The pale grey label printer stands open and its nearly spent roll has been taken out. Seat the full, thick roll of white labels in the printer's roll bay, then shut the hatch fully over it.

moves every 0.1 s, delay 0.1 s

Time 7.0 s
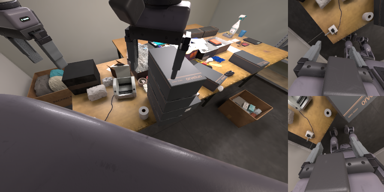C552 R504538301499600500595500469094e571496273 L423542317499600500595501469094e373505269

hold
L503503500500499498500
L508508501500499495500
L516517502501497490500
L525527503501494485500
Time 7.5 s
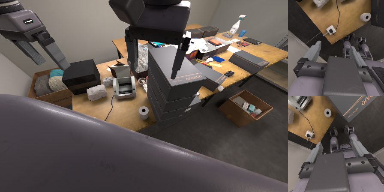C552 R504538301499600500595500469094e570496273 L426545317504600500595496470094e372507269

L528529503501493483500
L525524503500494485500e494540507
L521519503500495488500e497516499
L519517502500495489500e498495491
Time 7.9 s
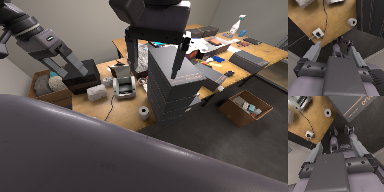C552 R504538301499600500595500469094e571496273 L436556319526597503595475479094e369523273

L520518502500494488500
L527527503498491483500
L535536504495486478500
L540541504492483474500
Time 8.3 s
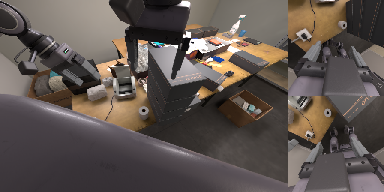C552 R504538301499600500595500469094e571496273 L446566320545589505589456490094e368520269

L539542505489481473500
L537543505485479474500
L534543505481479476500
L531543504478479477500
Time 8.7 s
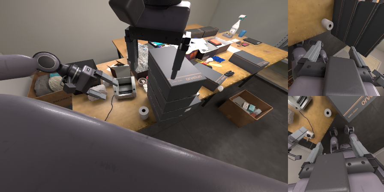C552 R504538301499600500595500469094e571496273 L462584322573568508565428522094e369526272

L528543504476480479500
L524542504474481481500
L522541504472483483500
L519541503470484485500
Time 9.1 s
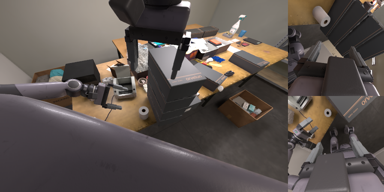C552 R504538301499600500595500469094e571496273 L474602324588547510531428563094e372545278

L518540502469486486500e518552496
L516539502468487487500e520553490
L515538503467487488500e523551486
L513535503469489490500e524544485
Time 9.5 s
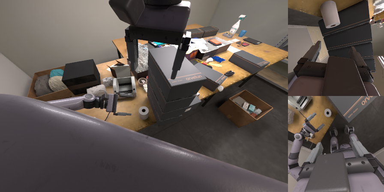C552 R504538301499600500595501469094e571496273 L481618325594533511503461592094e379566277

L511532502472491492500e524537486
L507524501479493495500e518525491
L504515501487496497500
L502506501494498499500
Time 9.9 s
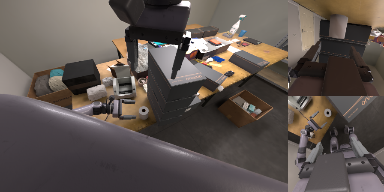C552 R504538301499600500595500469094e571496273 L485630325596526511489497599094e389582272

hold
hold
L500500500
hold
L503504500
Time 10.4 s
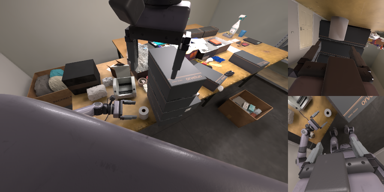C552 R504538301499600500595500469094e571496273 L486631326596526512488500599094e390583272

L508509500
L515518501
L520525502
L523524502
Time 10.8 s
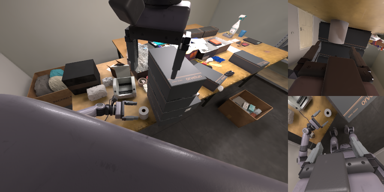C552 R504538301499600500595500469094e570496273 L489635326596526511488500599094e393586272

L522520502
L518513502500500500500
L514508502
L508504501
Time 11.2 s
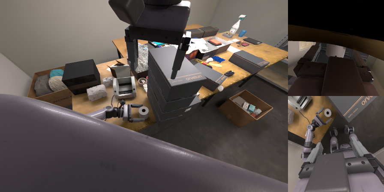C552 R504538301499600500595500469094e570496273 L498643327596526511488500599094e404593274

hold
hold
L499500500500500500460
L499500500500500500460
L500500500500500500460
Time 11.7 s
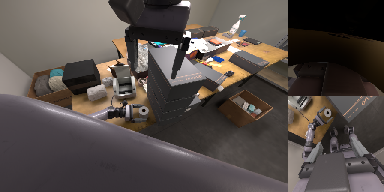C552 R504538301499600500595500469094e570496273 L500644327596526511488500599094e406594274

hold
L500500500500500500460
L500499500500500500490
L500499500500500500490
L500499500500500500490
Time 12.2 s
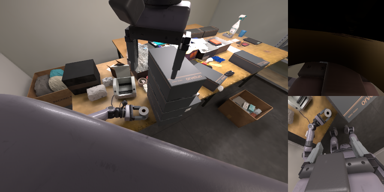C552 R504538301499600500595500469094e570496273 L500644327596526511488500599063e405594274

L500500500
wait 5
L500494500501500500500
L500488501504501500500
L499485502512503502500
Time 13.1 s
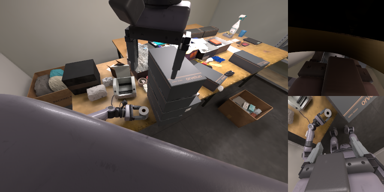C552 R504538301499600500595500469094e570496273 L500643327596526512488499599063e405593274

L498484502520504504500
L497485503526506505500
L496486504530507506500
L496487505531508507500e491493502
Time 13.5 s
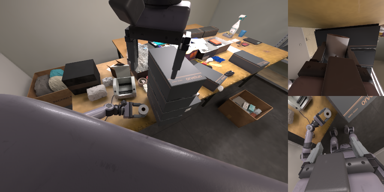C552 R504538301499600500595500469094e570496273 L499637328595528513496469595063e401591274

L496487506531508507500
L496487507531508508500
L495488507531508508500
L494489507530508508500
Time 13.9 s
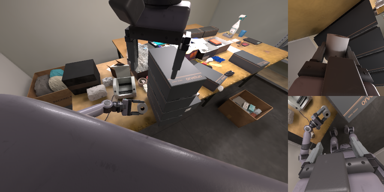C552 R504538301499600500595500469094e570496273 L497632330593533516513431571063e398589274

L494491507529508509500
L494491508530508510500
L494491509530509510500
L493491510529509511500
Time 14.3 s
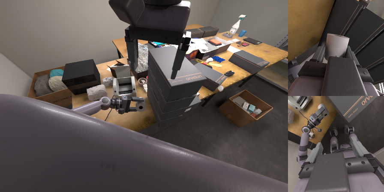C552 R504538301499600500595500469094e570496273 L494628334590538519530411533063e395586275

L493491510529509512500e492488509
L492493510528510512500e492487510
L492494510528510513500e493488509
L491494511528510514500
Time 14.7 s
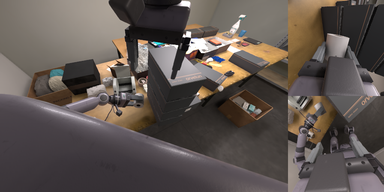C552 R504538301499600500595500469094e570496273 L491625338586544524548413489063e392582278

L491494512527511515500
L490496512526511515500
L490496513526511516500
L489497513525511517500
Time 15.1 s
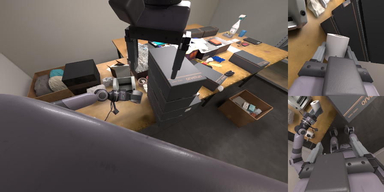C552 R504538301499600500595500469094e570496273 L487623343580552530560437450063e389577282

L488497515524512519500
L487498516523512520500
L486499517522512521500
L485500517521512521500
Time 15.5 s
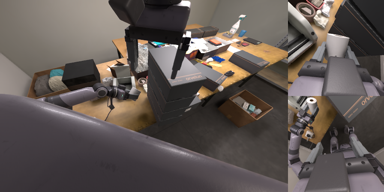C552 R504538301499600500595500469094e570496273 L482622349569562536561476424063e389573285

L485500518520512523500
L483500520518511524500
L482500521516511526500
L480502522514510527500
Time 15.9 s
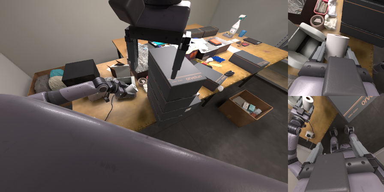C552 R504538301499600500595500469094e570496273 L475622358553572544547518414063e389570289

L480502523513509528500
L480501523510507527500
L481501521507505524500
L486500515504504517500
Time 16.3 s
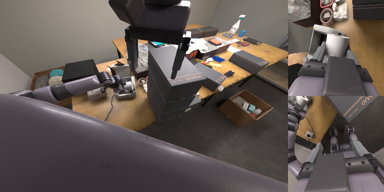C552 R504538301499600500595500469094e570496273 L466622367528581551523546414063e393569295

L491500509503502511500
L496500504
L499500501500500502500
hold
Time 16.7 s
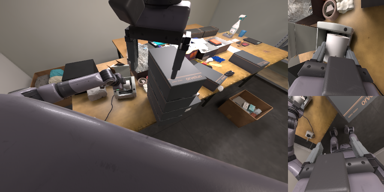C552 R504538301499600500595500469094e570496273 L463623371518583553514551415063e396568298

L500499499500500500500
hold
L500500501
L500503504
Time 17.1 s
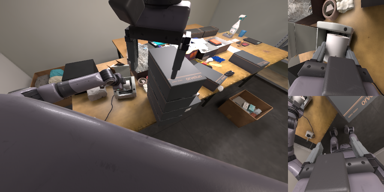C552 R504538301499600500595500469094e570496273 L463622370518583553514551415063e396568298

L499507509
L497513517
L496519525
L496523530
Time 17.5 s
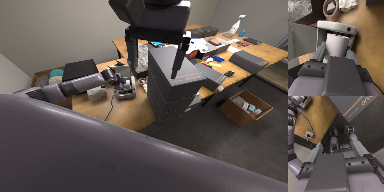C552 R504538301499600500595500469094e570496273 L462627376518583553514551415063e398569299

L495525532
L495523527501500500500
L496521522
L497519515
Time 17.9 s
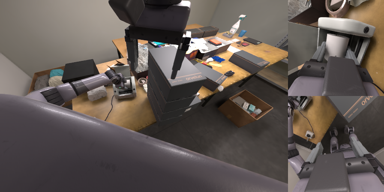C552 R504538301499600500595500469094e570496273 L460637388518583553514551415063e407572302

L499517510
L499513506
L500510503500500500510
L500506500500500500505
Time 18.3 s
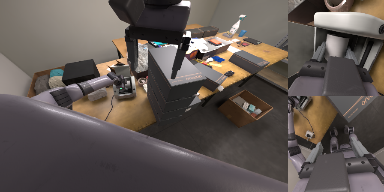C552 R504538301499600500595500469094e570496273 L459644392518583553514552415063e413574304

hold
hold
hold
hold
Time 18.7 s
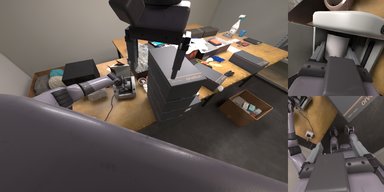C552 R504538301499600500595500469094e570496273 L459644392518583554513552416067e414575304

hold
hold
L500497496
L500491493
L501479488
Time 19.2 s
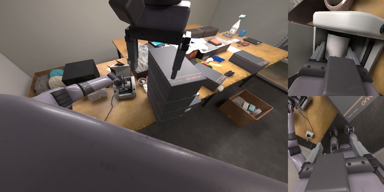C552 R506540302499600500595500469094e572498274 L461645392518582554514552416067e416576305

L502470483
L503463479
L503459477500500500460
L503454478500499502460e478481498
